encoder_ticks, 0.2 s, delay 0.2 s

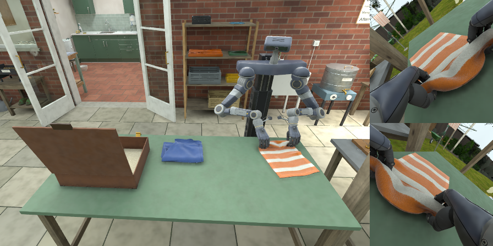R joints 60 43 -97 110 24 -64 39, 461 -103 819, 2 11 -99, 97 25 5, 9, tips 16 40 121, 21 63 124, 4 64 124, -13 63 122, -28 65 109. L joints 53 39 -101 114 7 -78 63, 435 81 818, 5 -10 -99, -100 -1 -5, 10, tips 17 -40 121, 21 -65 125, 4 -65 124, -12 -63 122, -28 -64 110. Torso joints 549. Base. Camera 1671 -611 1744, -85 -5 -52, -5 100 -2
2728,2533,948,3298,2321,1315,2488,9,16,40,121,21,63,124,4,64,124,-13,63,122,-28,65,109,2647,2487,904,3348,2124,1155,2762,10,17,-40,121,21,-65,125,4,-65,124,-12,-63,122,-28,-64,110,549,0,0,2048

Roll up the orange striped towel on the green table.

2567,2618,1094,3186,2529,1174,2469,0,18,60,113,20,48,120,4,57,122,-13,59,122,-28,61,109,2530,2539,1093,3256,2371,1065,2690,0,18,-60,113,20,-49,120,4,-58,122,-12,-61,121,-28,-62,110,549,0,0,2048
